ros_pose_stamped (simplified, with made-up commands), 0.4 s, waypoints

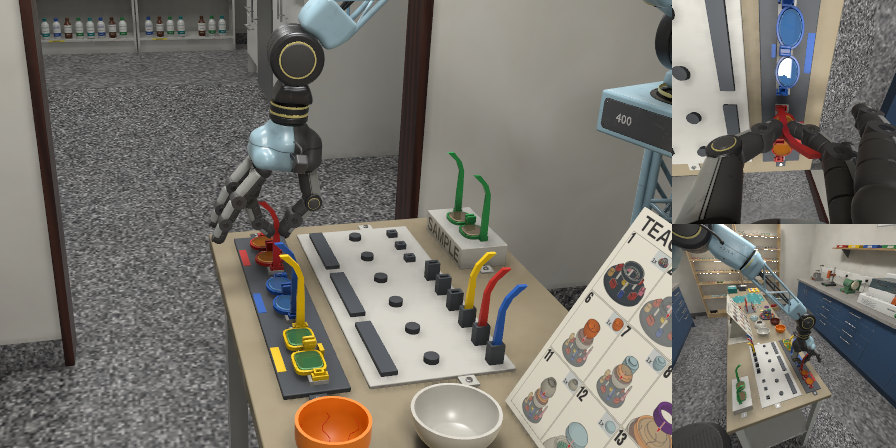R 815 -172 86, 9 -3 -100, 96 -27 10, 1, tips 0 -12 174, 30 97 176, 0 12 177, -30 95 176. Base. Camera 1350 908 630, -47 -78 -41, -86 50 3
pose: {position: {x: 0.8153, y: -0.1719, z: 0.0864}, orientation: {x: 0.798, y: 0.601, z: 0.029, w: 0.039}}
gripper: {position: 0.0012}
thumb: {thumb_x: 0.0000, thumb_y: -0.0124, thumb_z: 0.1737}
index: {index_x: 0.0303, index_y: 0.0970, index_z: 0.1757}
middle: {middle_x: 0.0000, middle_y: 0.0121, middle_z: 0.1765}
ring: {ring_x: -0.0303, ring_y: 0.0950, ring_z: 0.1763}
base: {forward: 0.0000, left: 0.0000, turn_left: 0.000}

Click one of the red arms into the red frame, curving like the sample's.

pose: {position: {x: 0.8157, y: -0.1719, z: 0.0868}, orientation: {x: 0.798, y: 0.601, z: 0.027, w: 0.036}}
gripper: {position: 0.0025}
thumb: {thumb_x: 0.0000, thumb_y: -0.0138, thumb_z: 0.1736}
index: {index_x: 0.0303, index_y: 0.0966, index_z: 0.1759}
middle: {middle_x: 0.0000, middle_y: 0.0126, middle_z: 0.1761}
ring: {ring_x: -0.0303, ring_y: 0.0955, ring_z: 0.1762}
base: {forward: 0.0001, left: 0.0000, turn_left: 0.000}
